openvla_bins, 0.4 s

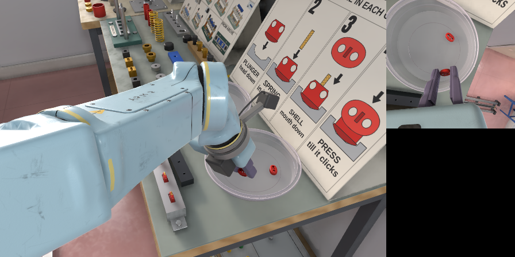R 92 70 518, 44 57 69, 72 23 -65, 21. Base. Camera 445, -2 -75 -66

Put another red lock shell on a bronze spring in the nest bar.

95 124 122 157 171 112 61 128 128 128
